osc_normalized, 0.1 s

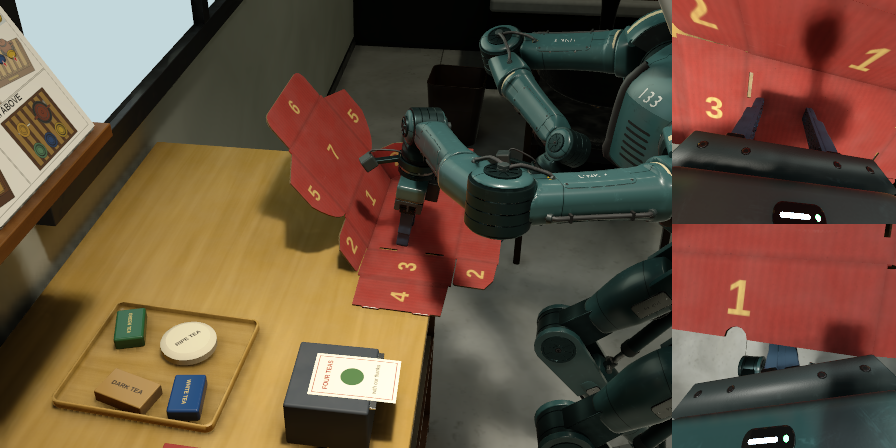R 321 -20 755, 50 15 -86, 29 -96 0, 0. L 487 76 816, 12 0 -99, -4 -100 0, 55. Base. Camera 357 1251 1644, 18 -80 -57, -98 -20 -3

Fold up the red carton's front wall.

[0.014, 0.002, -0.005, 0.006, -0.020, -0.006, 1.00, 0.000, 0.000, 0.000, 0.000, 0.000, 0.000, -0.01, 0.000, 0.000, 0.000]
